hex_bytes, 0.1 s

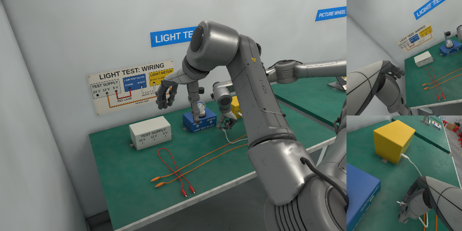R 244 743 1057, -35 94 -1, 88 34 32, 0, tips 18 41 122, 19 61 123, 7 49 68, -11 47 59. L 12 324 561, 0 100 0, 68 0 -73, 104, tips 9 10 133, 25 -112 135, 7 -113 135, -11 -113 131. Base. Camera 777, -2 52 85, 100 4 0

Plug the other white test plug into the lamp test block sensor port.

7C185980A7248137C3FF080080080080080080080080080080080080E8047FC800800800800000800800800800800800800800800800800800800800800
